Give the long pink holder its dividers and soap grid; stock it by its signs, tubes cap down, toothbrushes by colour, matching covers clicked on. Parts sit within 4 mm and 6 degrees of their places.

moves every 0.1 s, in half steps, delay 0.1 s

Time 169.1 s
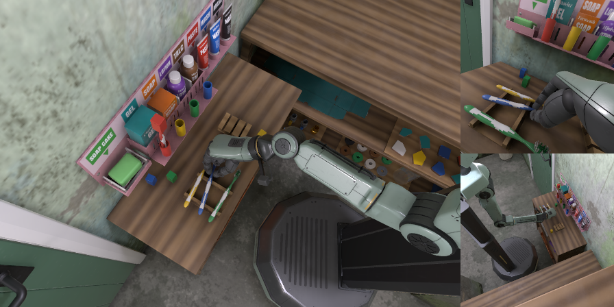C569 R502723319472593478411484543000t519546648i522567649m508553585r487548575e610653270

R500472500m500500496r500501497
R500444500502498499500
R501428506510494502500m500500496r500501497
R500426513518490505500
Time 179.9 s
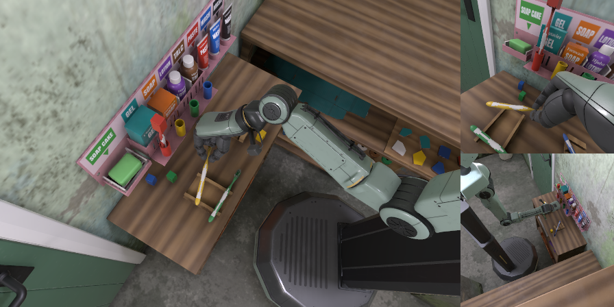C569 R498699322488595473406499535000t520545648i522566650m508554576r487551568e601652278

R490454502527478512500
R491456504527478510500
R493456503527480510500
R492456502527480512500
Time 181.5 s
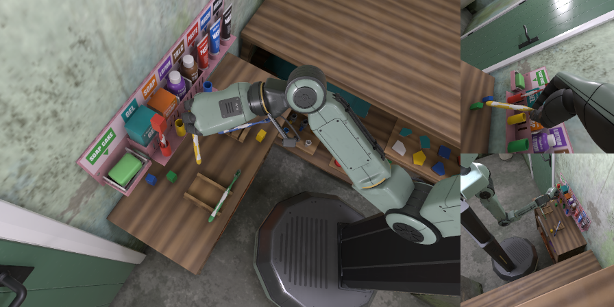C569 R489659327452580536416470454000t520545648i522566650m508554576r487551567e603653275

R494460505527480512500
R494460505527478512500
R494458505529478511500
R494458507529480511500
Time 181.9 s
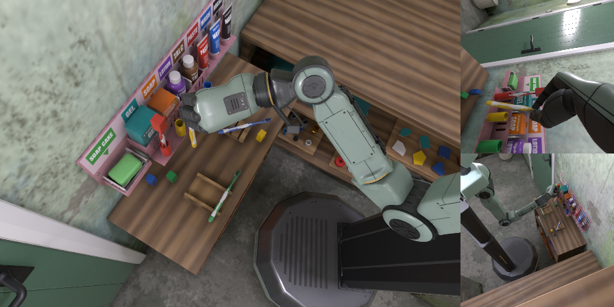C569 R487650329439566543428475435000t520545648i522566650m508554576r487551567e602652277

R493460508527480510500
R492460506527478510500
R488470508522482510500
R484488512516488506500
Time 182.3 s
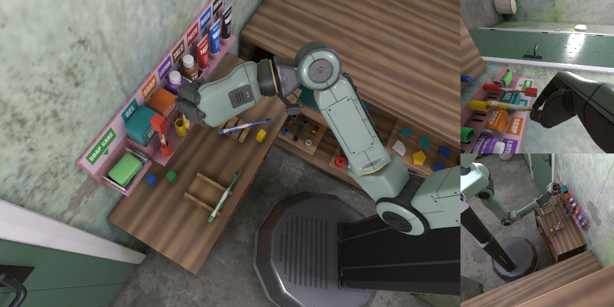C569 R485640330427551545441486420000t520545648i522566650m508554576r487551567e599652280

R484500512509494505500
R488504508503498503500
R493504503
hold
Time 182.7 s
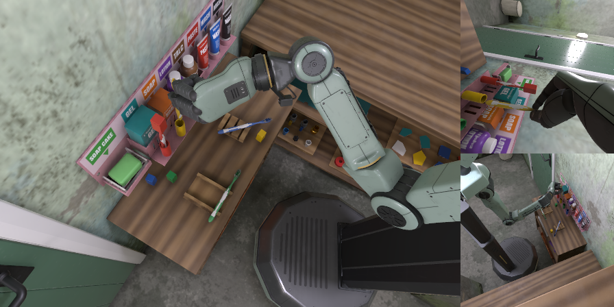C569 R482640333424547545445489417000t520545648i522566650m508554576r487551567e596652282

hold
hold
R497504503493496499500
R496506506488494497500
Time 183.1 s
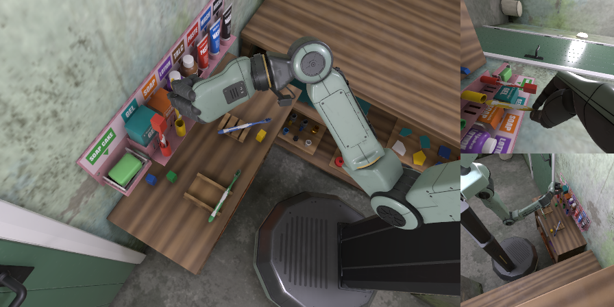C569 R481640332423547544445488417000t520545648i522566650m508554576r487551567e596652282

R496508506
R499510503497500499500
R502520499
R501532497
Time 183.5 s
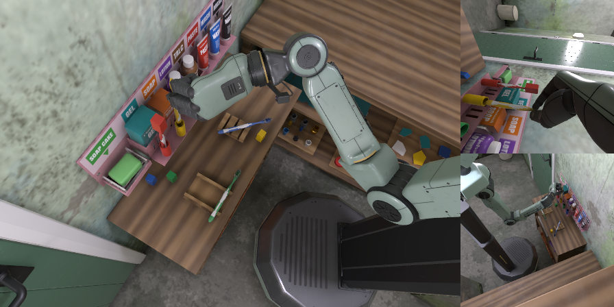C569 R481642333423550540447485417000t520545648i522566650m508554576r487551567e595651284

R500548500
R500556500
R500546500
R500530500
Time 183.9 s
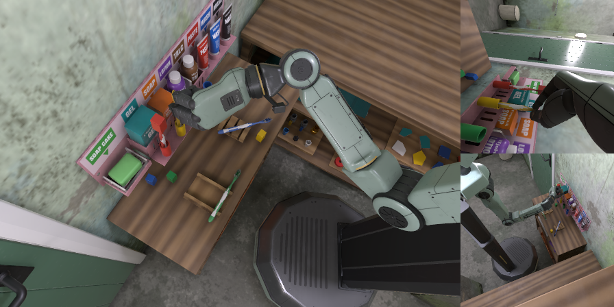C569 R481653333423550540447485417000t520545648i522566650m508554576r487551567e598652282

R502516499
hold
R500502500
hold
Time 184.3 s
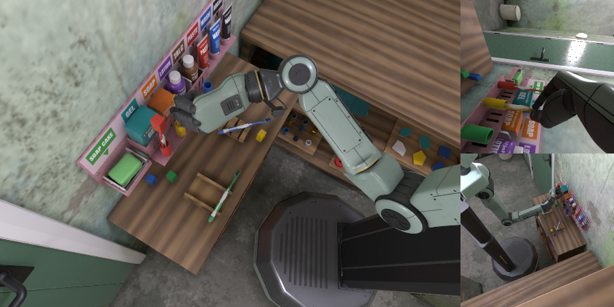C569 R481655333423550540447485417000t519545648i522566650m508554576r487551567e599652281

Rt502508498i501493498
Rt501503499i500498499
Rt500499500i500500499
Ri500500499
Rt500499500
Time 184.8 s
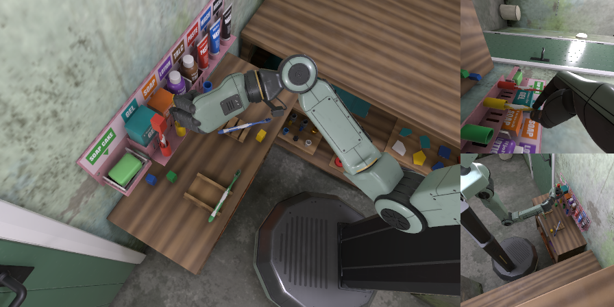C569 R481655333423550540447485417000t519544648i522567650m508554576r487551567e599652281

Rt500499500i500501500
Rt500497500i499503501
Rt501495500i499506501m500499503r500499504
Rm500498505r500498506
Rm500497506r500499506
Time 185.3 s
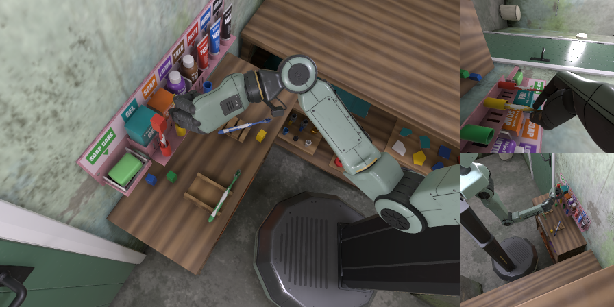C569 R481656333423550540447485417002t519541648i521571650m508554577r487551568e599652281

R504498498m500500508r500499507
R523498487r500499506
R544504480499500498500t500499500i500501499m500502504r500499505
R561522489496500491500t500496500i500504499m500500503
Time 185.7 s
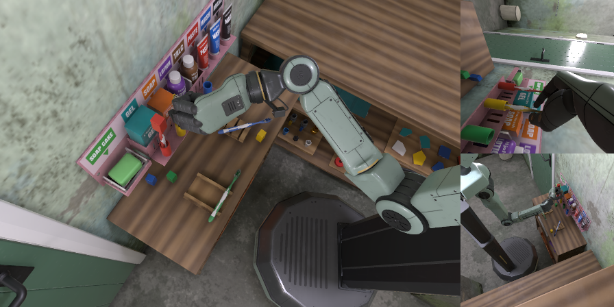C569 R484656331424551540447485417005t520539648i521574651m508552587r487549578e602652277

R571544505492500482500t500492500i499508500
R571562520488500475500t500492500i499508500
R568572528487502471500
R567574531486502469500
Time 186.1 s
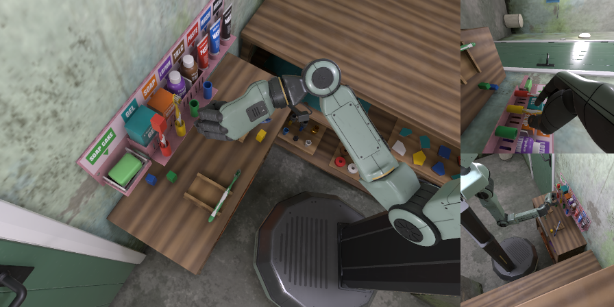C569 R500667333432563536445487418017t520531648i520581650m508552589r487549580e605653275

R569574530486502469500
R569572530488502468500
R569572530488500468500
R567574531486500469500
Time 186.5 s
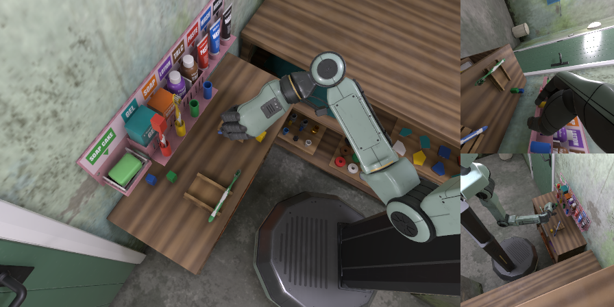C569 R514682338446578530442491419019t520530648i520583650m508552589r487549580e605653277

R567576531486502469500
R567574531488502468500
R566572529488502470500
R556558525490502474500
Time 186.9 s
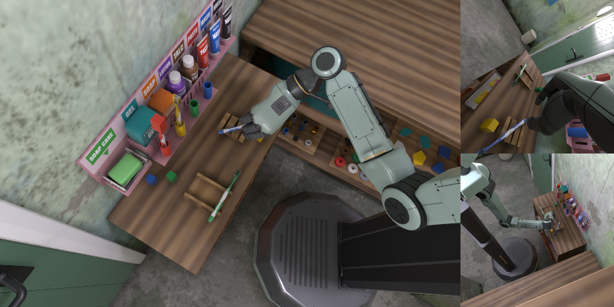C569 R530699344465591521440495420019t520530648i520583650m508552589r487549580e603652282

R542544518493500479500
R524528513496500486500
R511514506
R505504502
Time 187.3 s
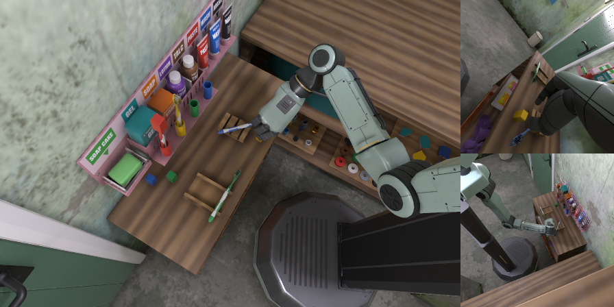C569 R540709348478596516439499421019t520530648i520583650m508552589r487549580e601651288

hold
hold
hold
R496524502
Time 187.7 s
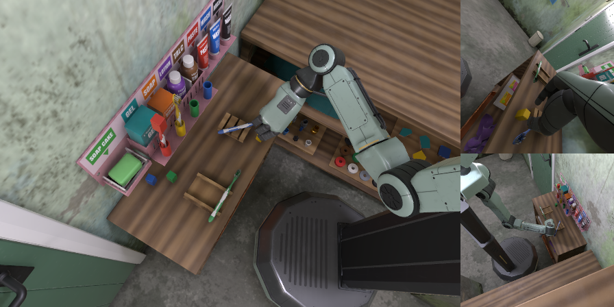C569 R541710349479596516439500421019t520530648i520583650m508552589r487549580e601651288

R493546503500498500500
R493546503
R495536503t500501500
R498524501t500505500i500497500
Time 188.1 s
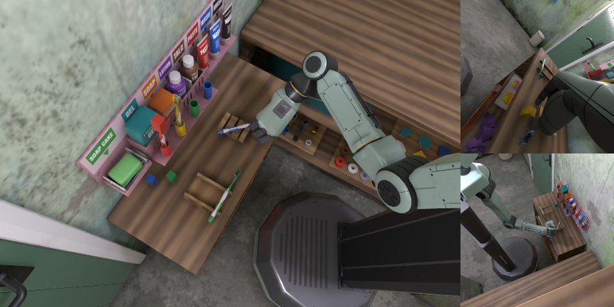C569 R539718349479597515440500420019t520530648i520583650m508552589r487549580e600651290

R500510500
R500504500t500504500i500497500
R500504500t500503500i500496500
Rt500503500
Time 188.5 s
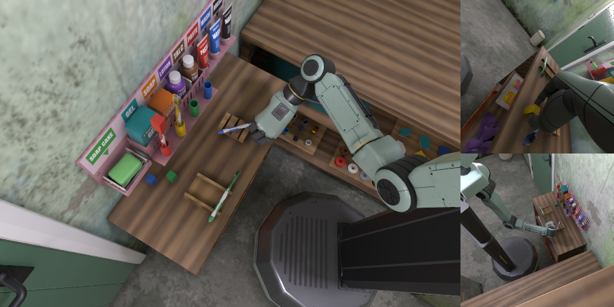C569 R539721349479596516440500420012t520535648i520580650m508552589r487549580e600651290

Rt500503500i501496500
Rt500503500i501496500
R500500500t499500500i500499500
Rt500504499i500496499m500500499r500500499
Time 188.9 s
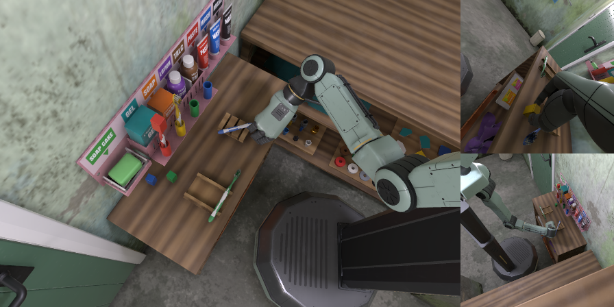C569 R539721349479596516440500420008t520537649i521576650m508552589r487549580e600651290

Rt501511497i501490497m500500497r500500496
Rt502516495i502485495m500500496
Rm500500496r500500496
Ri502485496m500500496r500500497
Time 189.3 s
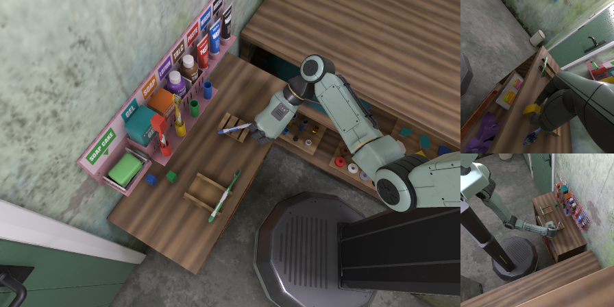C569 R539721349479596516440500420006t520539648i521575650m508552586r487549576e600651290

R500496500m500500496r500500497
R500470500m500500496r500501497
R497442499m500500496r500501497
R484424494500510500500
